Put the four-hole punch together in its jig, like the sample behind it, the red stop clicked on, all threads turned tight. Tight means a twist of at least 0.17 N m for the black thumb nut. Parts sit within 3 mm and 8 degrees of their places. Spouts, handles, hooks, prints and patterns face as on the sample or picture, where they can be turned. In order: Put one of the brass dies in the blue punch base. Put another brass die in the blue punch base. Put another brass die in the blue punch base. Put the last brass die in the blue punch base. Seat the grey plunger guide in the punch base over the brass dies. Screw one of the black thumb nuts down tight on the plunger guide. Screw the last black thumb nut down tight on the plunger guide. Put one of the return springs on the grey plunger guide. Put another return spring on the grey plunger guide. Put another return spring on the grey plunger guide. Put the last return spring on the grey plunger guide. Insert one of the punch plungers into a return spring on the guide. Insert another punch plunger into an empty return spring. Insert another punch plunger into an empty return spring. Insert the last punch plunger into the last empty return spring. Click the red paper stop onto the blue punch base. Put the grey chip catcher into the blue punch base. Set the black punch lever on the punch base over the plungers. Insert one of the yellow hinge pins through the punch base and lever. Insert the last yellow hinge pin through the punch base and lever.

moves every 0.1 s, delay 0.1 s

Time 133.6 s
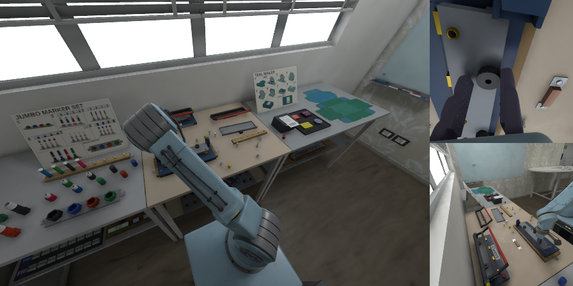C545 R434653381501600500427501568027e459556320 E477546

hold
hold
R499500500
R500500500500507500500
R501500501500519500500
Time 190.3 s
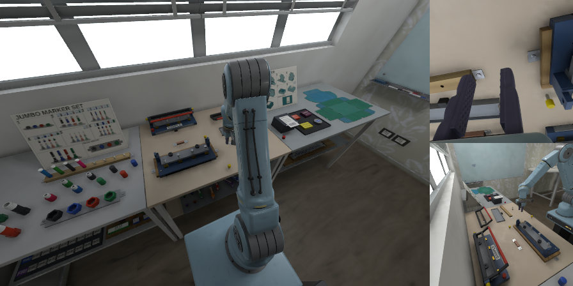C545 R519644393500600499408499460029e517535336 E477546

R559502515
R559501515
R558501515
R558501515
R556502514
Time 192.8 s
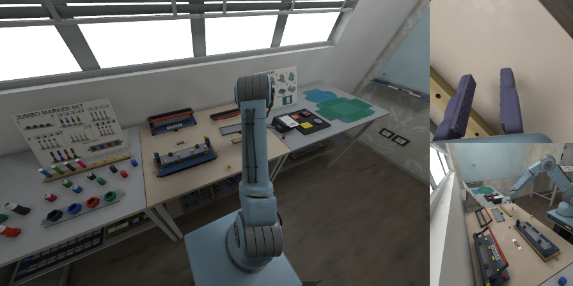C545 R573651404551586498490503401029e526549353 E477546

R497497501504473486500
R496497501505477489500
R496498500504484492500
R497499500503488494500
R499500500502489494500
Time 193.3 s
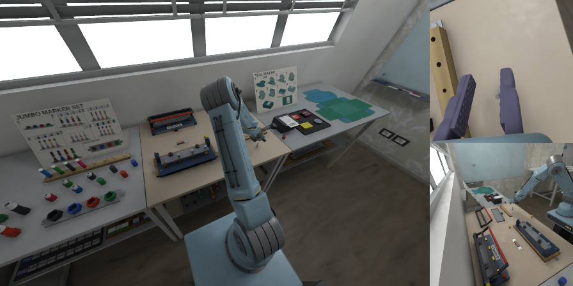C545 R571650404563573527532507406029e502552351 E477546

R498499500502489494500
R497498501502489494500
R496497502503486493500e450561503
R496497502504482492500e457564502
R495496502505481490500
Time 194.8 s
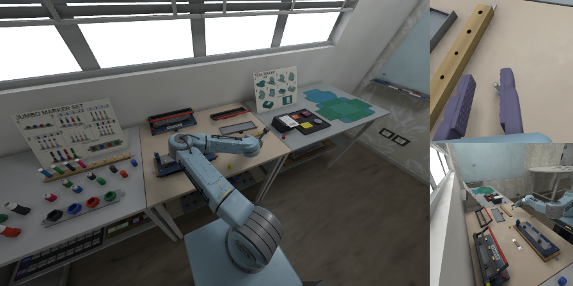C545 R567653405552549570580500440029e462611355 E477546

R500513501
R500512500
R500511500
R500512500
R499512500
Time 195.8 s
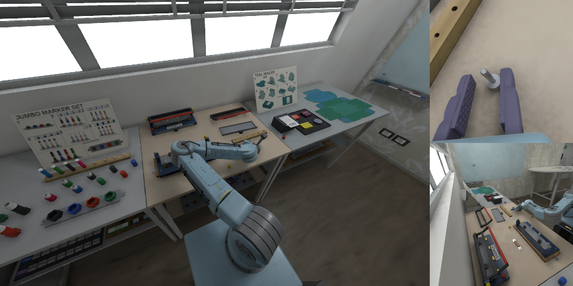C545 R567664405552549570580500440027e462622355 E477546

hold
R500499499499500500496
R500493499496500503500
R499488499492500506500
R499491499487500510500e516448508
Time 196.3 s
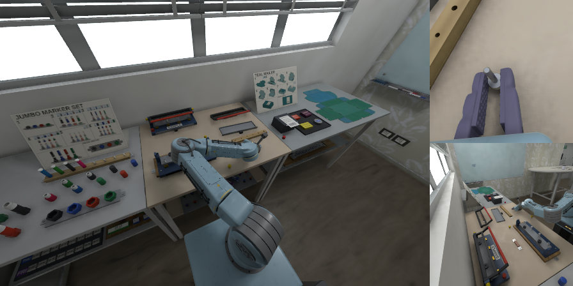C545 R567662405551553568580500440014e463618356 E477546

R499496498483500513500e521442508
R499498497482500514500
R498498497482500514500e528451505
R498498498482500514500e524470506
R498499497481500514500e523483508
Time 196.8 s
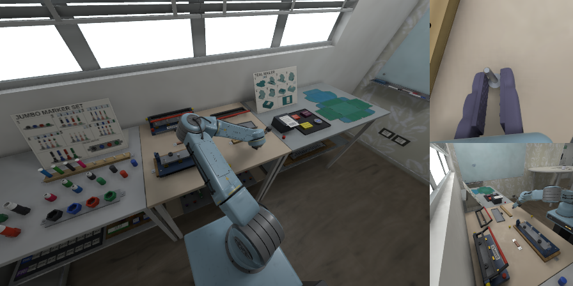C545 R566660404534582547580501441014e474590360 E477546

R498501496478500516500e528485510
R498503497476500518500e536485513
R499504497474500519500
R499505497473500520500
R500505497474500519500
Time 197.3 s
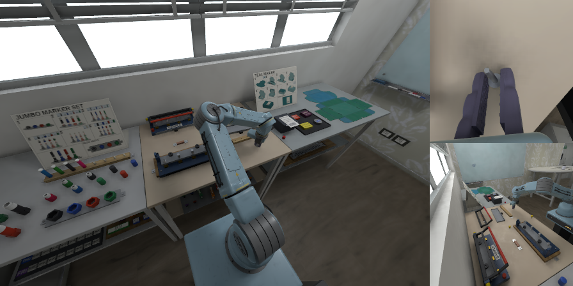C545 R565661403503600506580501441014e492581366 E477546

R500504498477500517500
R499505499484500512500
R500506499491501507500
R499507500496500504500
R500507500
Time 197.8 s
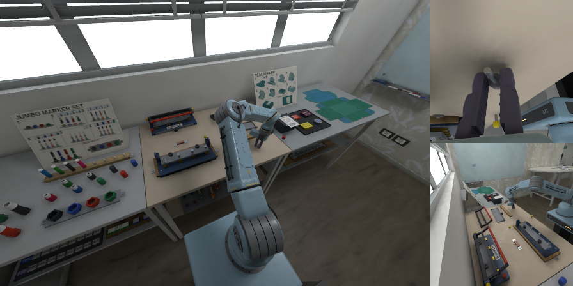C545 R565664402480595474580501440014e514583373 E477546

R499505500500500500500
hold
hold
R500501500500500500510
R500500500500500500508
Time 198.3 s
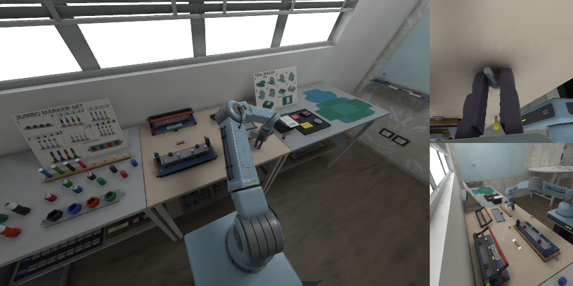C545 R564665402480595474580501440014e514584373 E477546

R500500500
hold
R500499500
R501492500
R501484499500499500505e498493497
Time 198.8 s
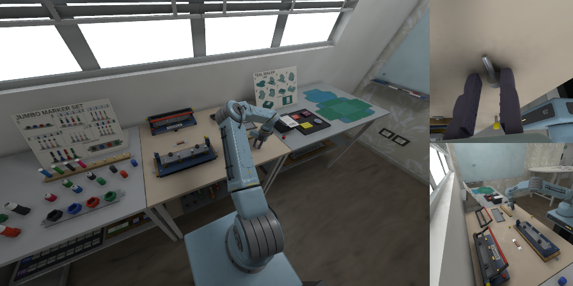C545 R564665402480595474580501440022e514584373 E477546

R500482499499493500500
R499485499498486500500
R500490499498476500500
R500495498497468499500
R499498499497465499500
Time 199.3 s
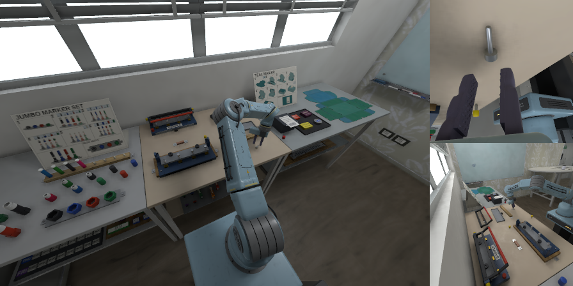C545 R565657401489594468594499465027e511581371 E477546

R499499499497464500500
R500499499496464500500
R500499500496464499500e475510496
R500498500497464499500
R499498500497463499500
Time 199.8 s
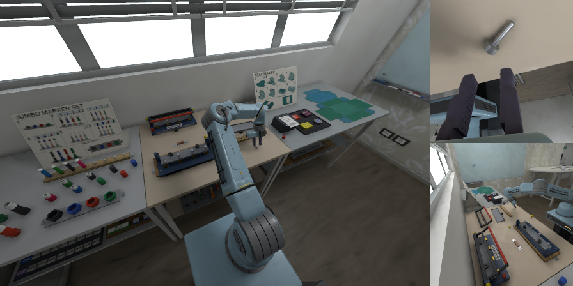C545 R565656401515592463594498533027e499585370 E477546

R500498501497464499500
R499499501496464499500
R499499502497464499500
R499498502499463498500e475498487
R499498503500463497500
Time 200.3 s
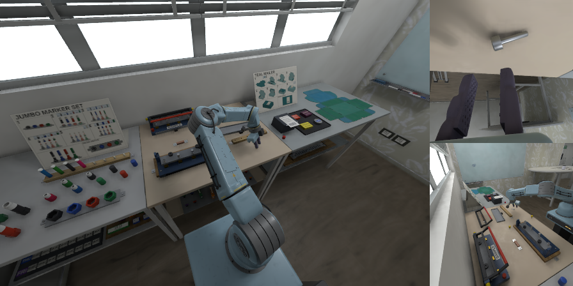C545 R564656402538590478551500586027e486585365 E477546

R498499503500464496500
R498498503500465497500
R498498503500466497500e503466485
R498499502500467497500e521450484
R498499502500467497500e539441484
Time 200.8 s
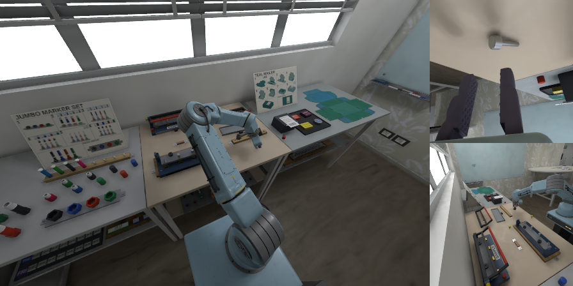C545 R563655403549587508486498599027e480576357 E477546

R498499503501468497500
R497499503501471497500
R497499502500472497500
R497501502500473498500
R497503502500476498500
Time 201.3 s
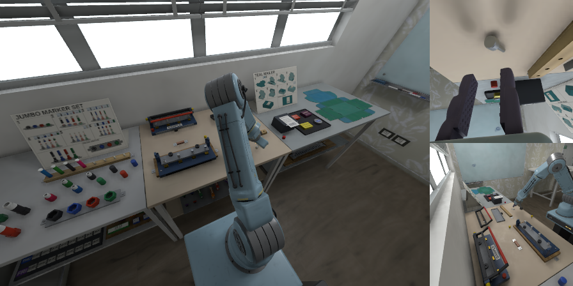C545 R562655404540585535434500575027e505549349 E477546

R496507502501484499500
R497511501501492500500
R500509500
hold
R500500500
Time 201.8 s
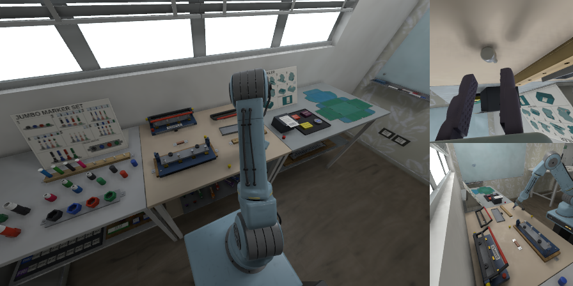C545 R560658405533584544420500560027e522545348 E477546

hold
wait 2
R500505499
R500510499
R501512499
R501511499
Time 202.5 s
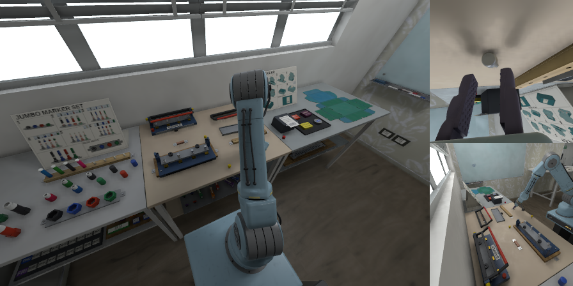C545 R560660405533584544420500560027e522546350 E477546

R500509499
R500507500500499500485
hold
hold
R500500500
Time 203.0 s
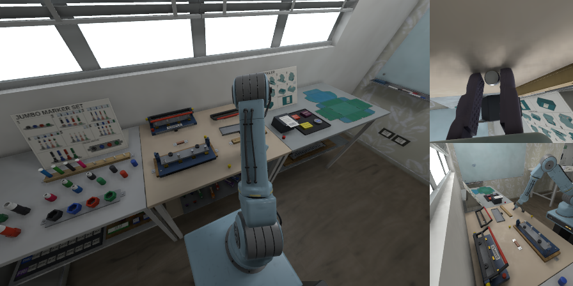C545 R561665404533584544420500560015e524549353 E477546

R500500500500500500496
hold
R500498500
R500490500
R500479500
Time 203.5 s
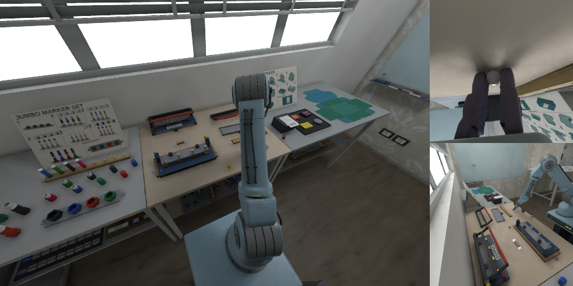C545 R561664404533584544420500560014e524549352 E477546

R499467500
R497461499499500501500
R488462497497501502500
R476466494494501504500
R459477490490500507500
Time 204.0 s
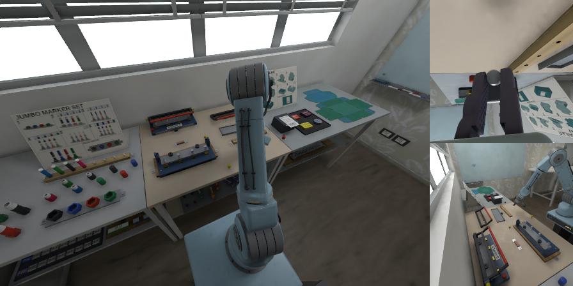C545 R558648404531585542420500560014e517539341 E477546

R446489486487500510500
R439495484485500511500
R438498483484500511500
R437498483484500512500
R437499483484500512500
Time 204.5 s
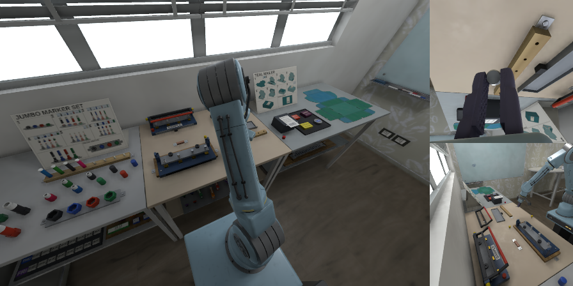C545 R530640396516597520420500560014e501535330 E477546

R436498483484499512500
R437498484485499512500
R437497483485500512500
R437497483484500512500
R437497483484500512500
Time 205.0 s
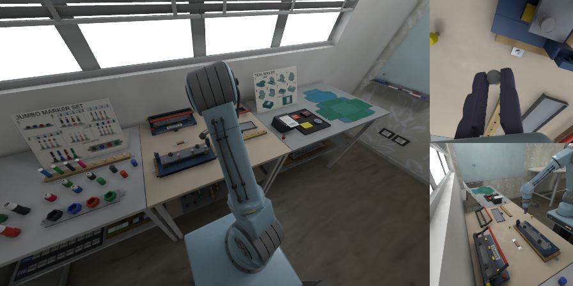C545 R496638386494599491420500560014e496536328 E477546

R437498483484500512500
R437497483484500512500
R436496483484500513500
R437496484485500513500
R439496484485500512500
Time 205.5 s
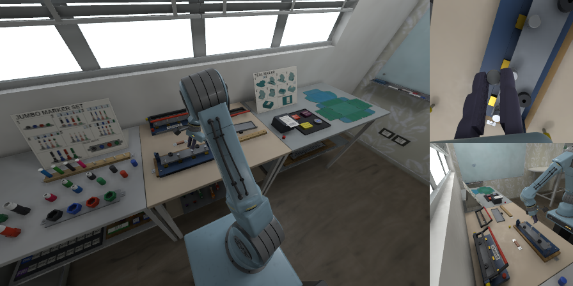C545 R461636377473589463420501559014e491541333 E477546

R441496484485501511500
R446498486486501511500
R458507490489500509500
R472516493493500506500
R486517496
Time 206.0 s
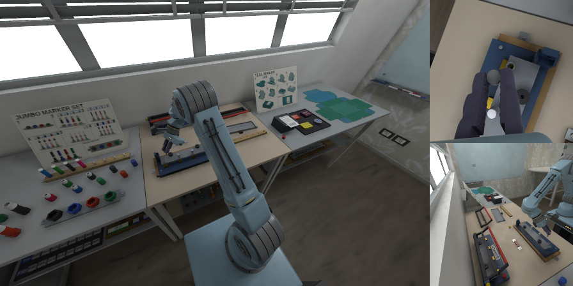C545 R432635369458570443419500559014e485550341 E477546

R495514499
R500508500499500500500
R500503500
hold
hold
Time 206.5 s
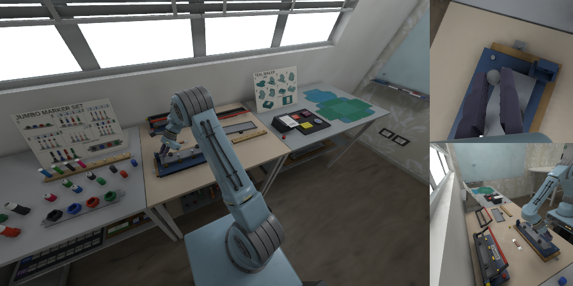C545 R428641368456567440419500559014e483555344 E477546

R501502501
R501504502
R500506501
R500507500501500500500
R500507500
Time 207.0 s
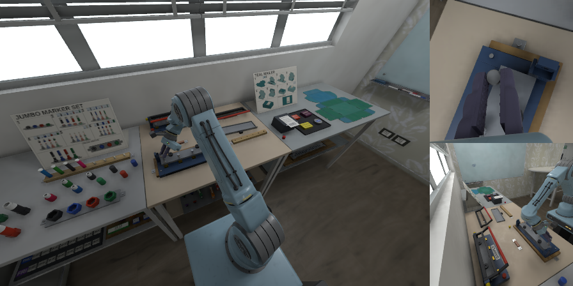C545 R429643368456567440420500559014e483556345 E477546

R500507500
R500508500
R500508500
R500508500
R500508500
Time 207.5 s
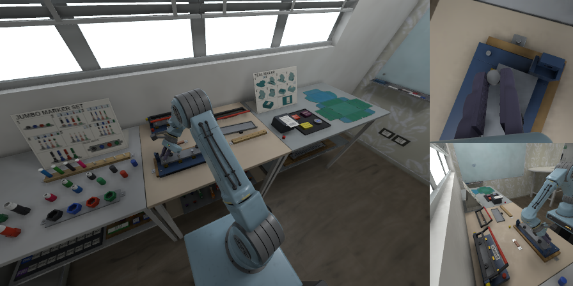C545 R429647368456568441419500559014e481559346 E477546

R500506500
R500505500
hold
hold
R500502500
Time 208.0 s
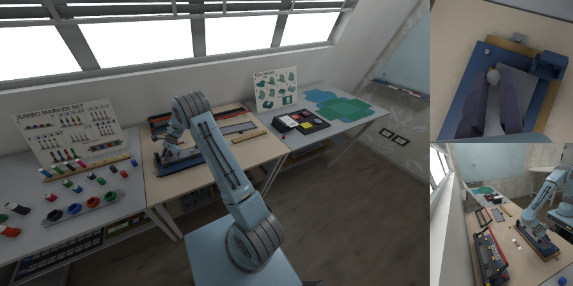C545 R428649368456567440419500559014e481559347 E477546

R500500500
R500498500500500500500
R500500500
R500503500
R500503500
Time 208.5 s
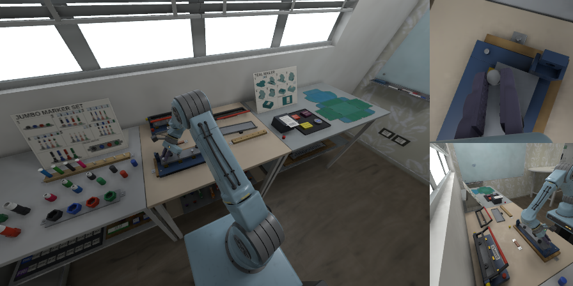C545 R428649368456567441420500559014e481560347 E477546

hold
hold
R500501500
R500500500500500500510
R500500500500500500508
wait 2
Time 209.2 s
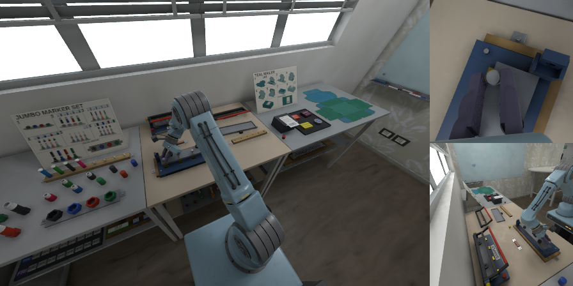C545 R428649368456567440420500559022e481560347 E477546

R500498500
R500489501
R501481501500502500511
R509480504499509498500
R520484508498518495500
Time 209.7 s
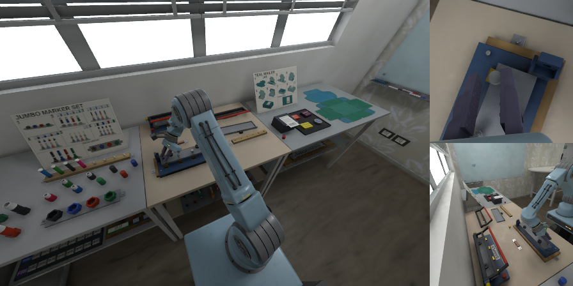C545 R429645368456567441420500560023e482557345 E477546

R532491513497527493500
R541498515496534491500
R544501516496537490500
R544502517496537490500e515481486
R545502517496537490500
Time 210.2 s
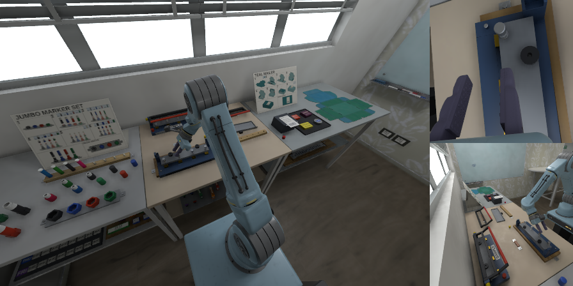C545 R446641375440572465463513592033e493545339 E477546

R546503517496537490500
R547503517496537490500
R547502516496536490500
R546502516496536490500
R547502516497537489500
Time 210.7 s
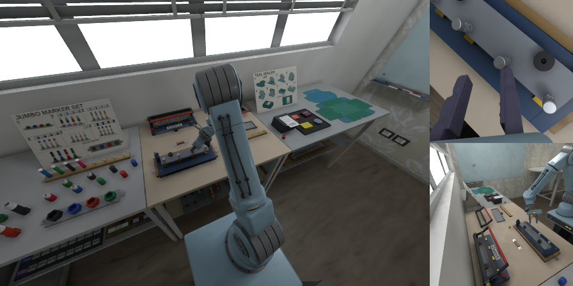C545 R472642385443582502534522591033e500537333 E477546

R548502515497537489500
R549502515496537490500
R549502514496537490500
R548503514496537489500e484505500
R548502514496536489500e477511504
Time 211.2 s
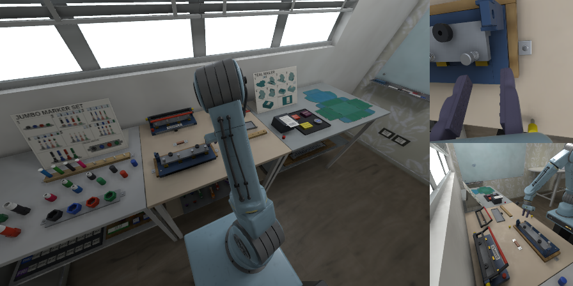C545 R499644393472592527589514543033e500534329 E477546

R548502514496536491500e475516508
R548502513496537496500
R547501512496537501500
R547501512497537506500
R545502512498537509500
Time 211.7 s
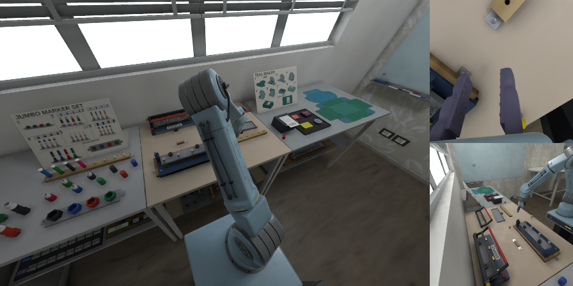C545 R528645401502596526594507467033e492544338 E477546

R545502513499537510500
R544502513499536510500
R545501512499537511500
R545501512499537511500
R546502512499537511500
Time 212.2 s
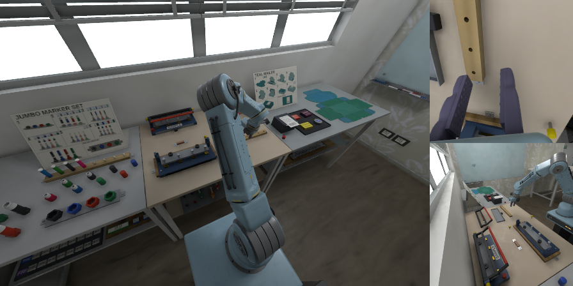C545 R553645408500598522547520414033e505552352 E477546

R545502513499537510500
R544501512498537510500
R544501512499537511500
R545502513499537511500
R545501513499537510500
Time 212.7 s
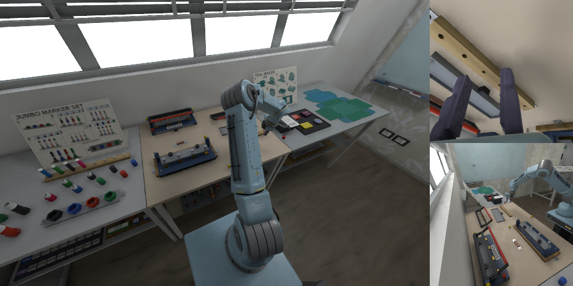C545 R576646414496598521483520403033e520559360 E477546

R544501513499536510500
R544502512499537511500
R543505512499536510500
R539508512499533509500
R529516509499525507500
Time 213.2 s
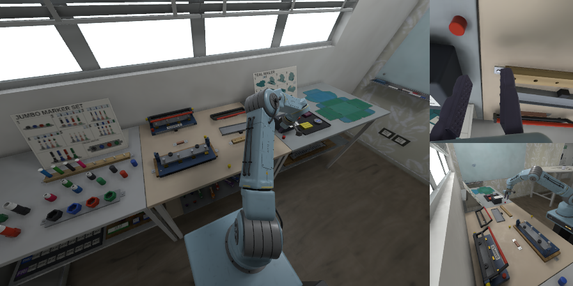C545 R602648422491597523418506443033e546572367 E477546

R518523505500515504500
R507522502500507502500
R502516501
R500508501
R499502500
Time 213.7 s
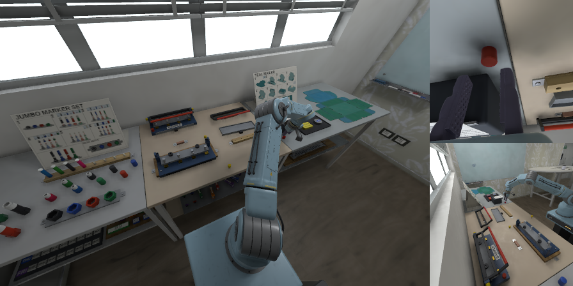C545 R609657424490597524408500461033e552579369 E477546

hold
hold
R501505501502500501500
R502509501504500501500
R502511501504500501500
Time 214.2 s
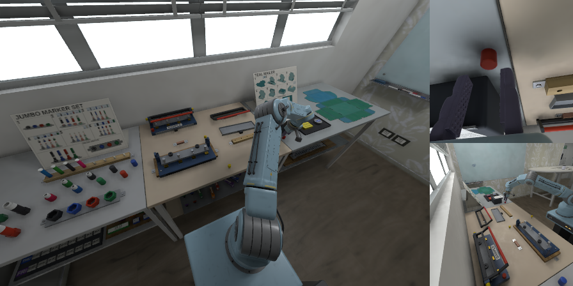C545 R609659425489596525408500461033e552579369 E477546

R501510501
R500509500
R500506500500499500476
R500503500
hold
